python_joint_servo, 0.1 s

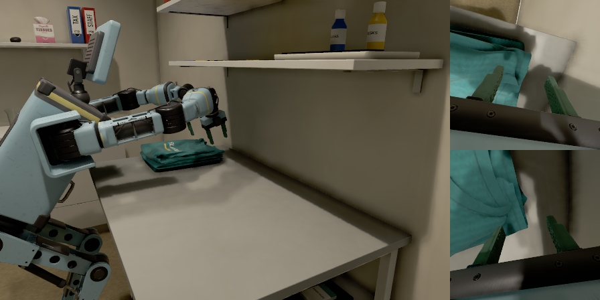R joints 136 12 -89 56 86 -82 -47, 719 -92 893, 30 6 -95, 95 1 30, 66. L joints 137 14 -90 58 85 -85 134, 713 111 895, 30 1 -95, 95 -1 30, 66. Torso joints 254. Base. Camera 31 -1339 1236, 48 83 -27, 86 -50 0
right.servo_j([2.368, 0.216, -1.549, 0.972, 1.507, -1.440, -0.822])
right.gripper.move(0.066)
left.servo_j([2.387, 0.240, -1.575, 1.017, 1.479, -1.490, 2.346])
left.gripper.move(0.066)
torso.move(0.254)
base.move(0.000, 0.000, 0.000)

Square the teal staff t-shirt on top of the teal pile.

right.servo_j([2.386, 0.333, -1.543, 1.232, 1.475, -1.447, -0.678])
left.servo_j([2.406, 0.336, -1.566, 1.257, 1.446, -1.496, 2.491])
